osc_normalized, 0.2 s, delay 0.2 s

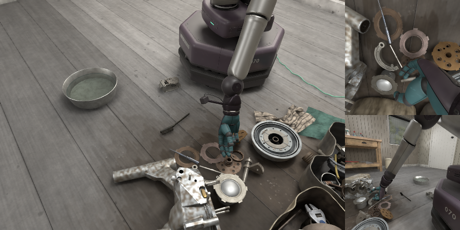R 304 636 119, 21 91 -36, -2 -36 -93, 42, tips 15 18 124, 23 75 125, 6 75 125, -10 40 66, -21 39 60. Camera 643 1070 844, -20 -67 -72, -96 29 -1

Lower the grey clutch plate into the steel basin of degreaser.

[0.000, 0.010, -0.006, 0.009, -0.004, -0.009, 0.13, 0.000, 0.000, 0.000, 0.000, 0.000, 0.000, 0.000, 0.000, 0.000, 0.000, 0.000, 0.000, 0.000, 0.000, 0.000]
